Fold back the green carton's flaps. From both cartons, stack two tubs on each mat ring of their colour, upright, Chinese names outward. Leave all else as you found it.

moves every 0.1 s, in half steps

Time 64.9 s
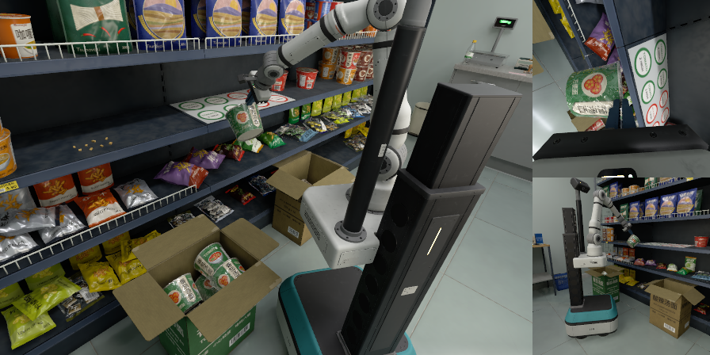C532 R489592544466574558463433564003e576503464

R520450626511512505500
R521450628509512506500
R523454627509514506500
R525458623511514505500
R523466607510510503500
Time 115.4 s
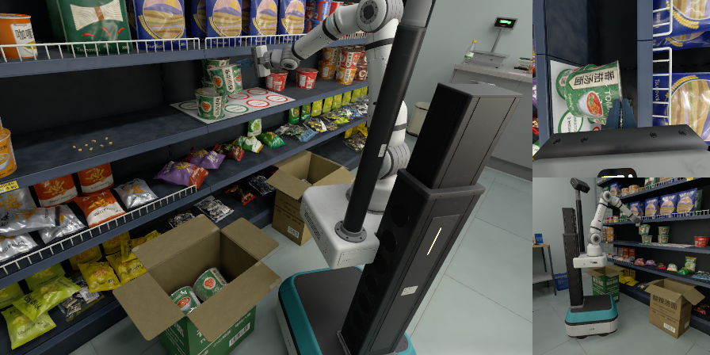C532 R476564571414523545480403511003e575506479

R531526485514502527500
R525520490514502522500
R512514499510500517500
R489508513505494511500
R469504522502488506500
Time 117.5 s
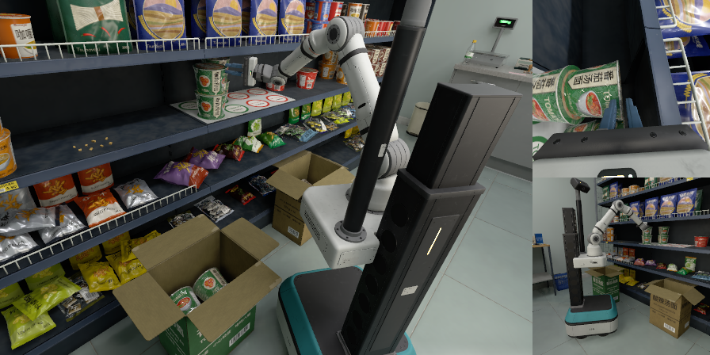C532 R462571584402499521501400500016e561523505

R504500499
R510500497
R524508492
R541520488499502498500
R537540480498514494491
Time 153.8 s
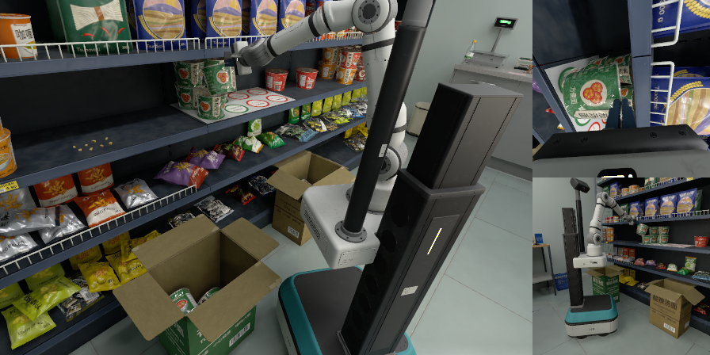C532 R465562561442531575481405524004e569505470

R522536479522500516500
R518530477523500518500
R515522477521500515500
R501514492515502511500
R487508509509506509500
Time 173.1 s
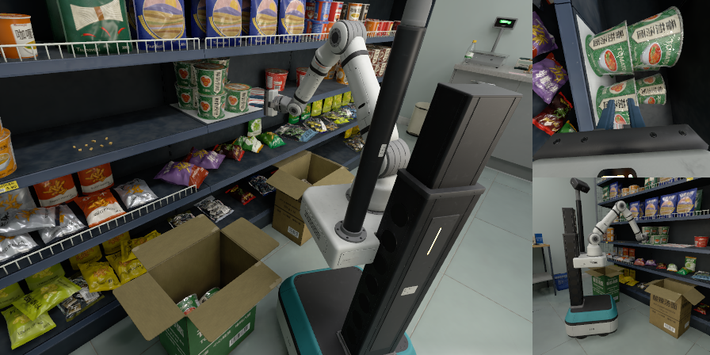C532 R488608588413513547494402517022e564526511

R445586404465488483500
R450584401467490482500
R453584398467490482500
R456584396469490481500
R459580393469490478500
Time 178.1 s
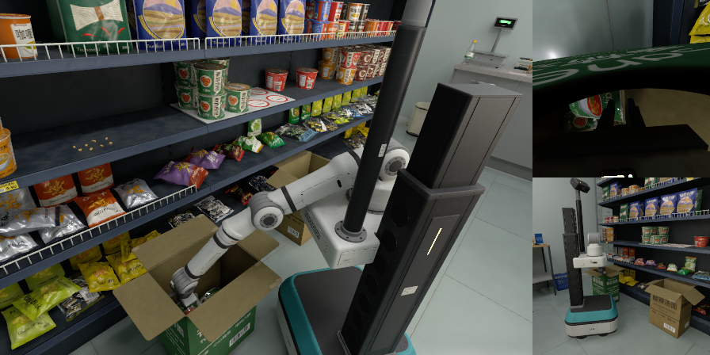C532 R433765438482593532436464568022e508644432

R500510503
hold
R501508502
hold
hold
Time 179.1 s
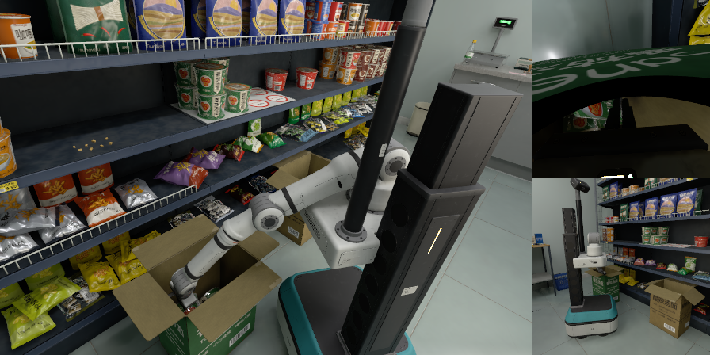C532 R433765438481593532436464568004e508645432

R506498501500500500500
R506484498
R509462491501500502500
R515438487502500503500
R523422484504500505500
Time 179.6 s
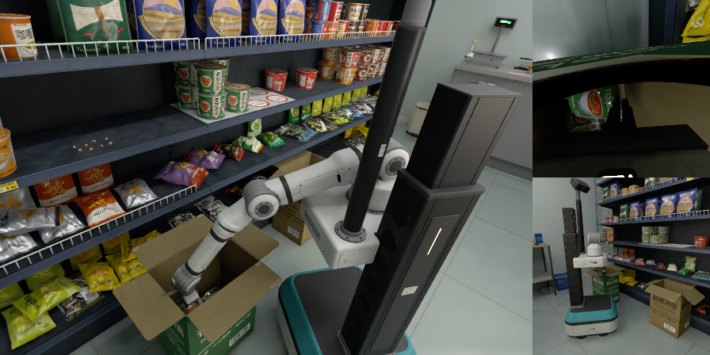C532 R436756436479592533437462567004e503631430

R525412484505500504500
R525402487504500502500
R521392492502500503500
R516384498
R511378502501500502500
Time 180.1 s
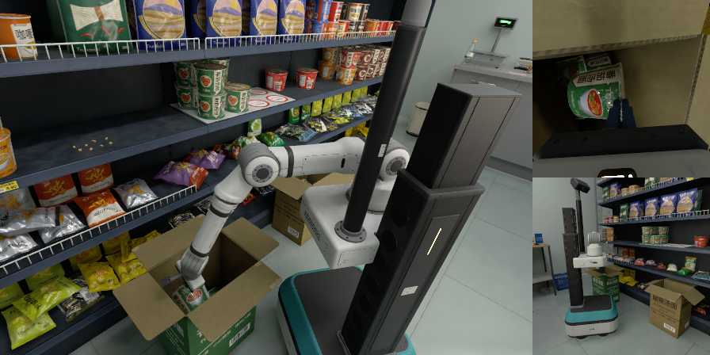C532 R441729434476591535437458566004e499599425

R508376504501500502500
R506376505502498503500
R508376504502498503500
R510374503504500505500
R512374499509500509500
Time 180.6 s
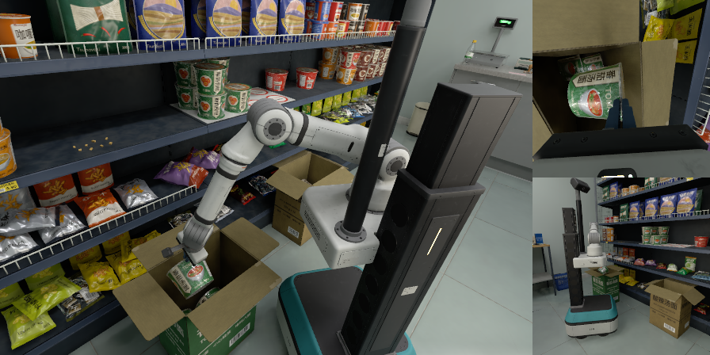C532 R444698435472589536439454564004e504568426

R514374495512500513500
R514374492516498518500
R515374497517498520500
R515384514515494517500
R517398537511492512500
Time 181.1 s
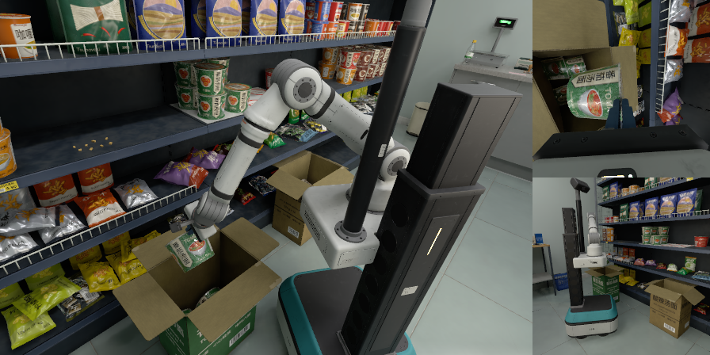C532 R448666436458579546444438556004e518544424

R521416566506488508500
R526428587501484502500
R534438601498482497500
R542442605496480495500
R550446602494478495500
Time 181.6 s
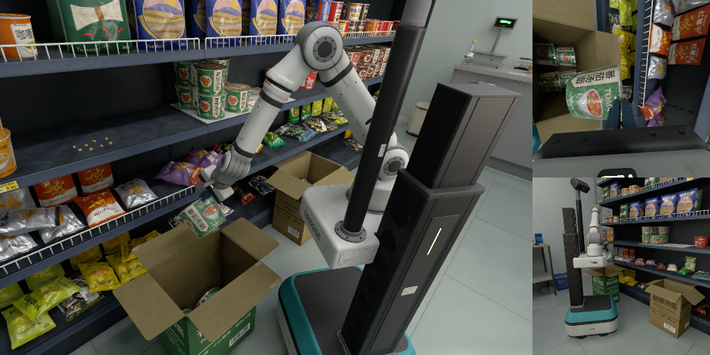C532 R456649459451579538436439547004e530525441

R554446602494478495500
R556444600495478494500
R555444599496478495500
R550442599498478497500
R546440600498480497500
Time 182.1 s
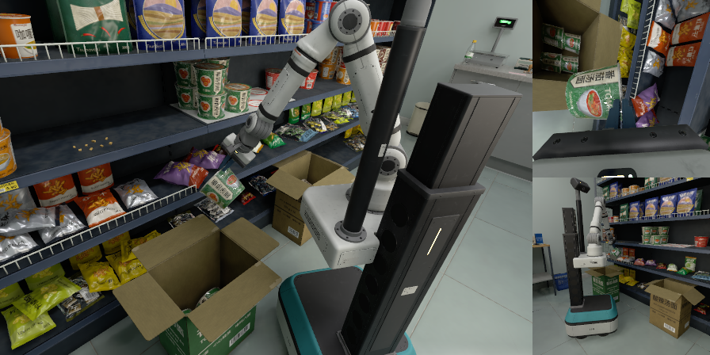C532 R470635485449583524425443535004e550511459

R541438604499484498500
R535436606500488500500
R528434606500492503500
R522432608501496504500
R519430610504502505500
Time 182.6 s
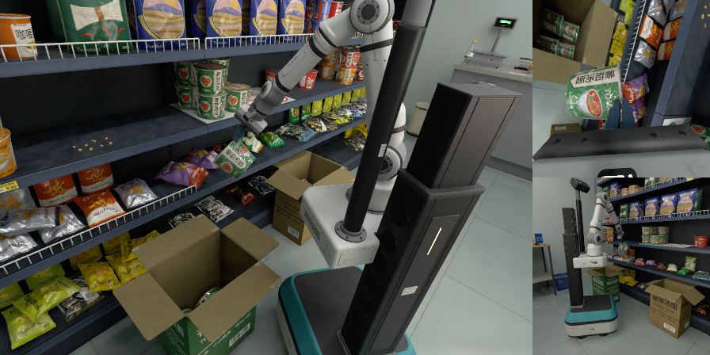C532 R478618513446582518423443528003e566506468

R517428611504504505500
R516426610504506505500
R516424610503508508500
R517422609503510508500
R521422606503510508500
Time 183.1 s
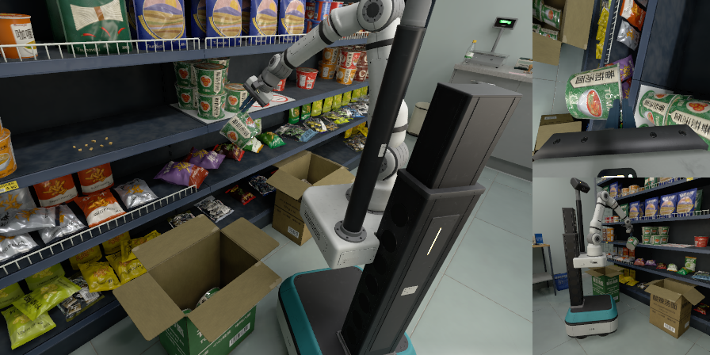C532 R483598542443579524428438532003e573505472

R522420605506510508500
R525418603506510508500
R530416602506512508500
R531416601504514509500
R535414598505514511500
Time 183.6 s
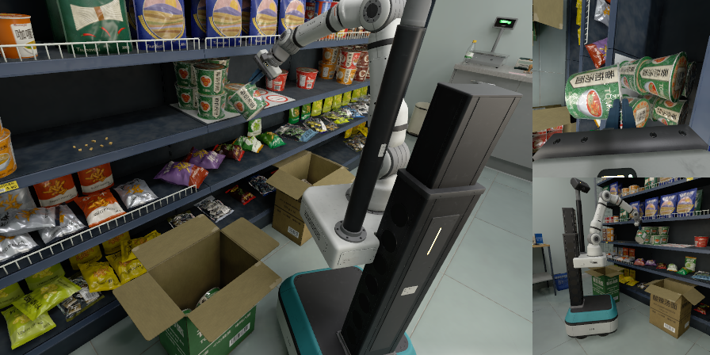C532 R490577568441574532436432536003e577505477

R538414596507512510500
R542412591507512510500
R542414585506512508500
R539424573506510508500
R532438558506508505500
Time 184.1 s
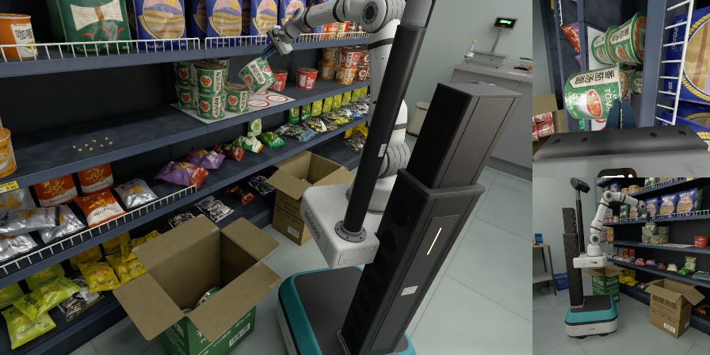C532 R501556590439567542445426539003e579506483

R522460536505506504500
R513476518502504503500
hold
R501496502
hold
hold
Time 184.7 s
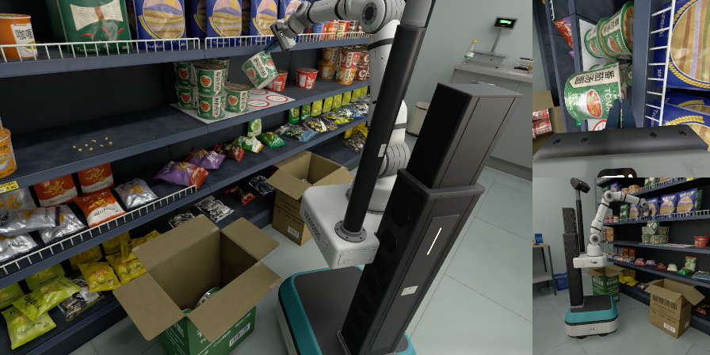C532 R503552594439566544447425539003e580507485

R488500501505500506500
R478506506509500513500
R467512512515498521500
R464518522519500526500
R472522526518502524500
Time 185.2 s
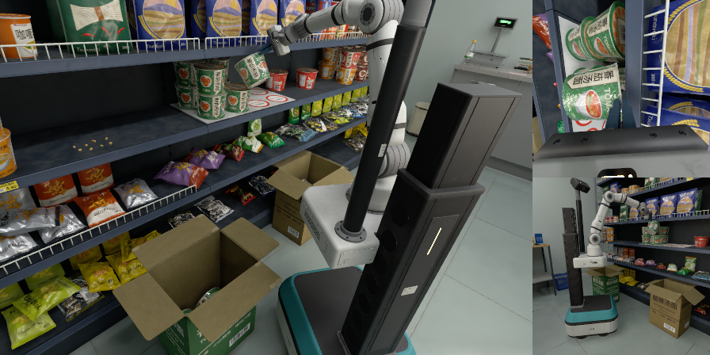C532 R496555597430550550459414530003e579507486

R482524523513502518500
R491522514507502510500
R496520505504500505500
R502518496505500506500
R512516489507498510500
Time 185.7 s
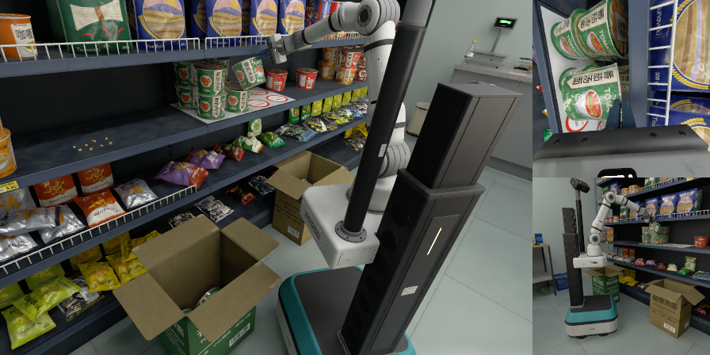C532 R495560599426540554468408524003e577509489

R517522485509498513500
R520526480511498519500
R527532476515500524500
R530536476516500525500
R530532480518500524500
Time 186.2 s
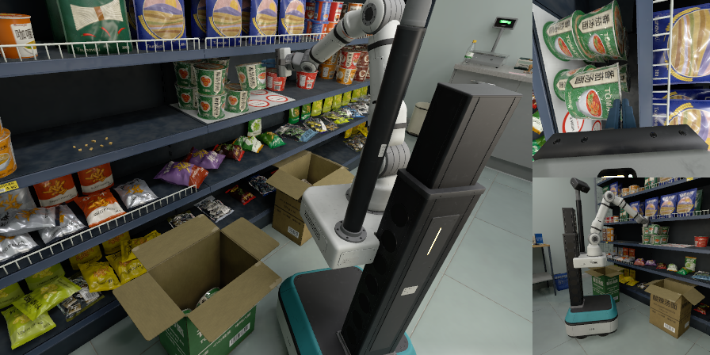C532 R502566593420517558486401510004e580507487

R527524486516500523500
R512516496513498518500
R497510510508494511500
R477506526505484506500
R463502542502474503500
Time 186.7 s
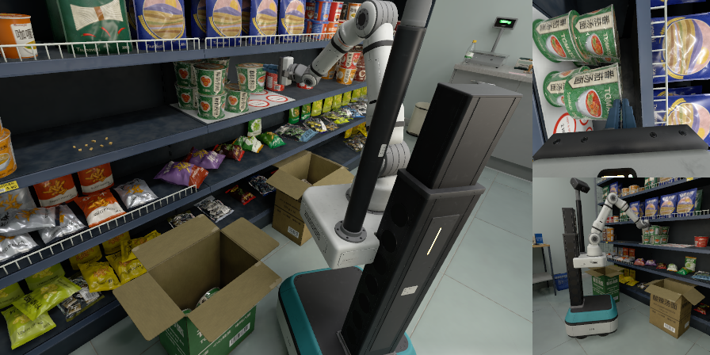C532 R502569596415503552498400501003e579511494

R461500551501468502500
R462500553501466502500
R462500553501464502500
R463500552501464502500
R469504545502470503500
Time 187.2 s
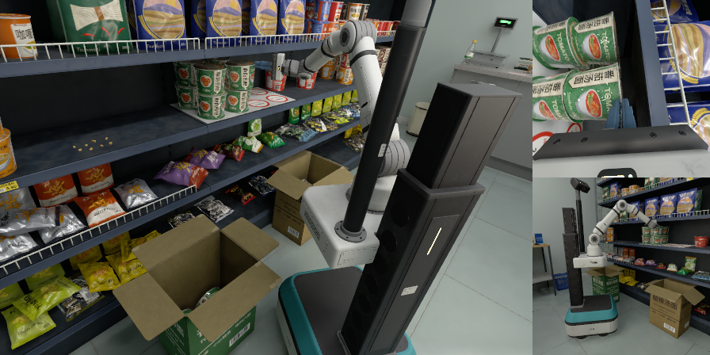C532 R491569609403502522498400500003e575525515

R478508534502478506500
R488510521502488506500
R495508511502496506500
R498502504
hold
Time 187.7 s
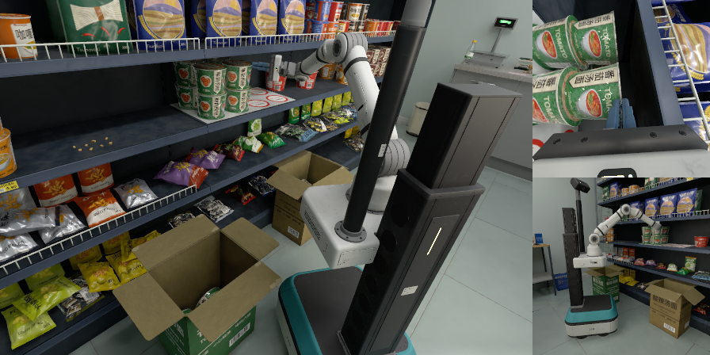C532 R489571613401497514503400499003e573535524

hold
hold
R500500500500500500513
hold
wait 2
R504500499
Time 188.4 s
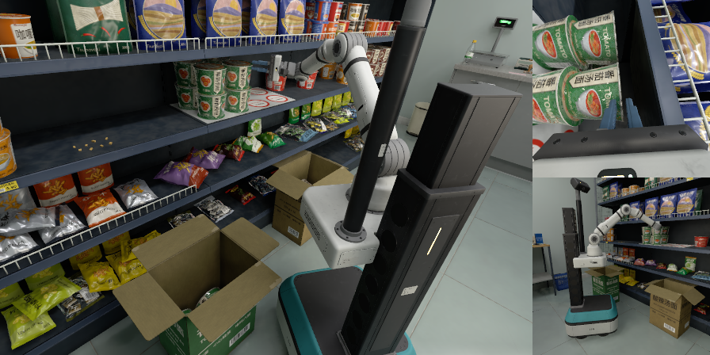C532 R489571614401497514503400500016e573535524

R512500499
R531498495
R553498488
R561490478493506500506
R548480465478520501500
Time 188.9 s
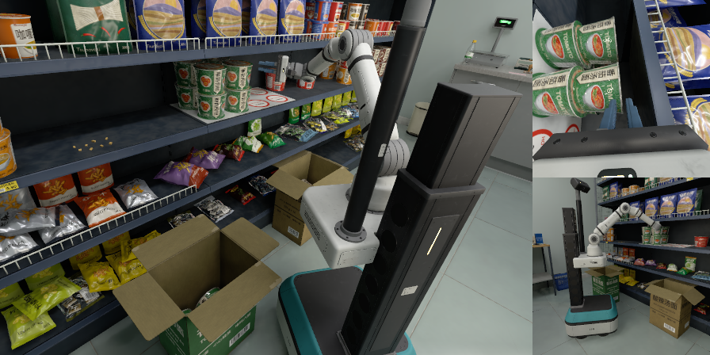C532 R499571611401498516503400501016e577531522

R527478458460536502500
R515486462441554504500
R523510474426566504500
R549536482420570506500
R579560492421572511500
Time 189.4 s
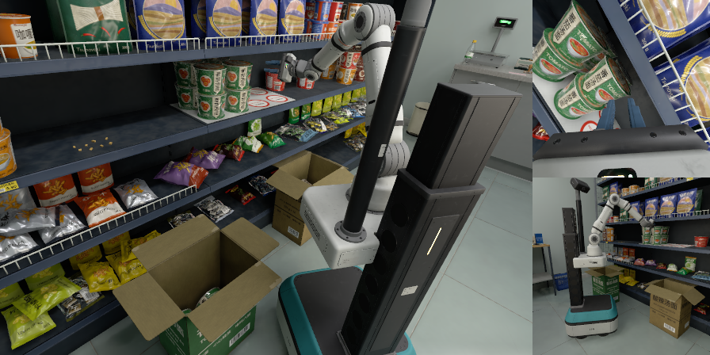C532 R507571603419514558519414548022e580512497

R599580500424576511500
R609592497427576511500
R615598491429572512500
R615602488432570512500
R611602483433568514500
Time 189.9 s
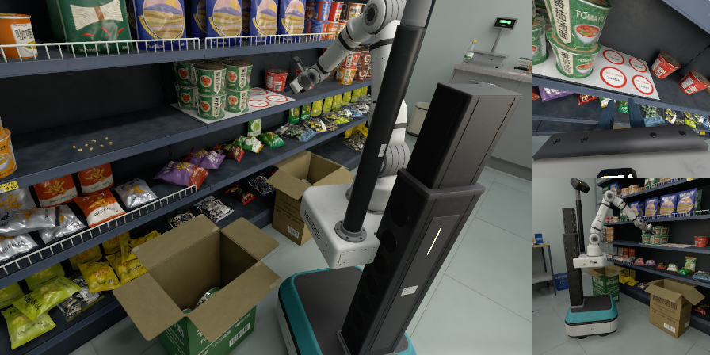C532 R535594601462553576567459562022e583507488

R602600477436566514500
R596590479442564512500
R593582482447564512500
R595588478443568514500
R594596469440574519500
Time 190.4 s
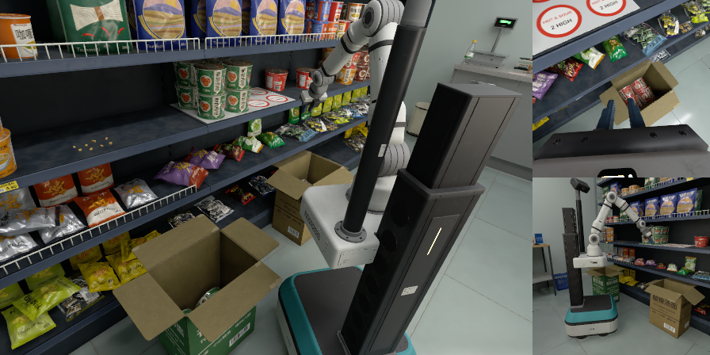C532 R560618595491585552597495524022e584510495

R590596467435580523500
R582592470435582523500
R572586477436580524500
R563578481442574525500
R547556490455556520500
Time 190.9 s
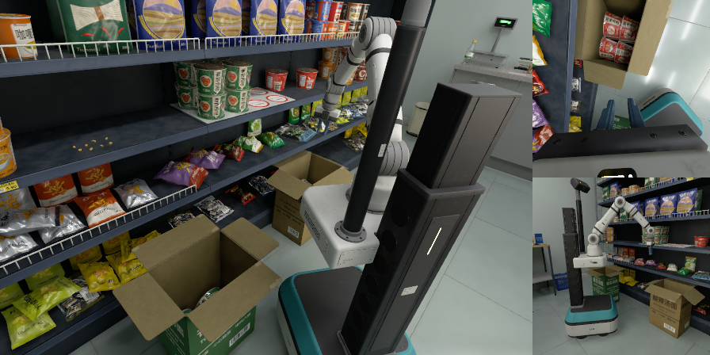C532 R580642588490599502587510452022e591523516

R529534496472534513500
R512514499488516507500
hold
hold
hold
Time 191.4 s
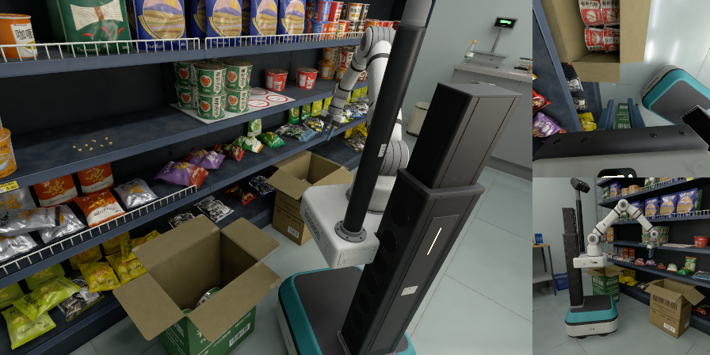C532 R584646587483598492577508437022e595529522

B500500495
B500500482
B500500466
R502500499 B500500458
R503500500 B500499464
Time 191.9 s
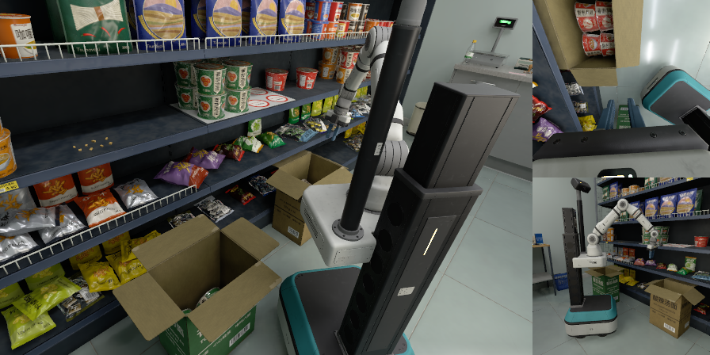C532 R592646588483598493574508433022e598528522

B502498476
B509497486
R497502500 B517497491
R498502501 B526497496
B533497500
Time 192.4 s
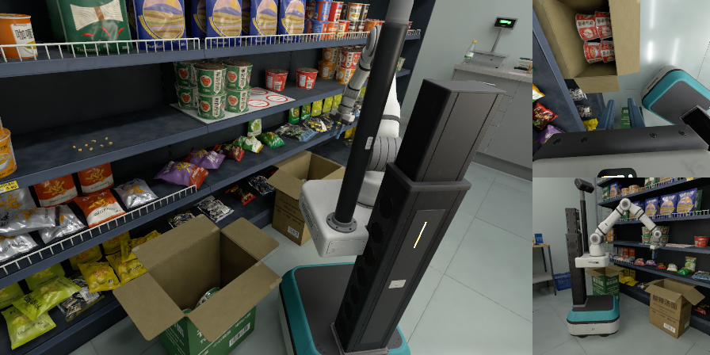C532 R597646596482598494571508430022e601528528

B540497504
B544498507
B547498509
B547498509
B546499509
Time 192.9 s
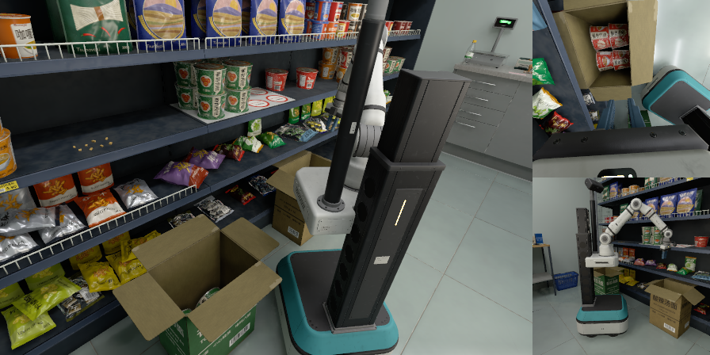C532 R595647619482598494570508429022e599528551

B543499510
B538499510
R500500500 B531499510
B523499510
B513499510
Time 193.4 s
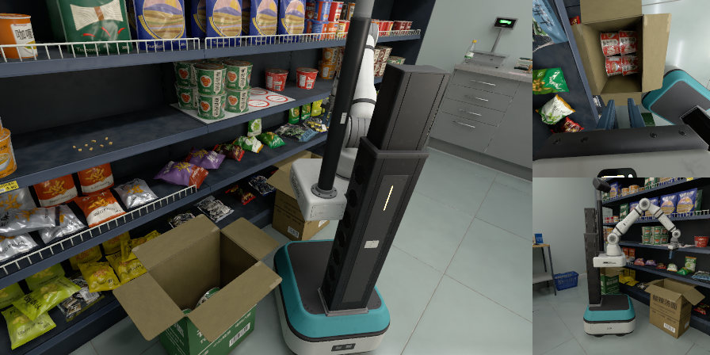C532 R593647635482598493570508429022e597529568

hold
hold
hold
hold
hold
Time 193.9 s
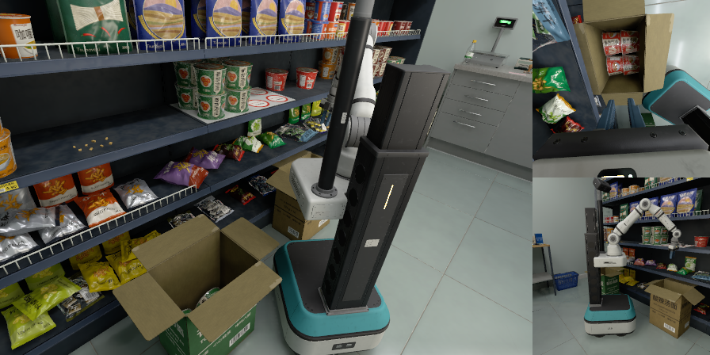C532 R592647636482598493571508430022e596529569

hold
hold
B500500500
R500504500
R500514500e500516500
R500528500e500528500
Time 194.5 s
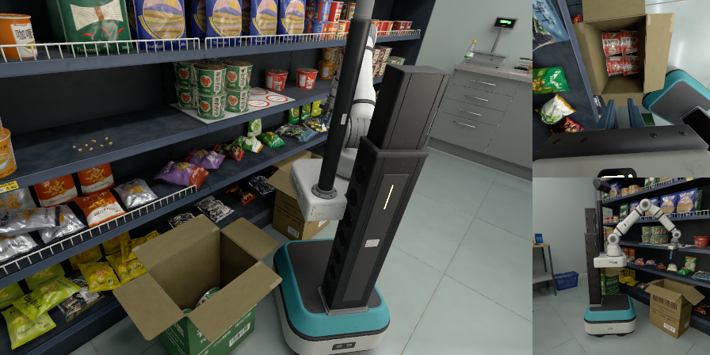C532 R592649636482598493571508430022e596530570

R500538500e500538500
R500546500e500542503
R500550500e500546503
R499548498e500546503
R500544500e500544500
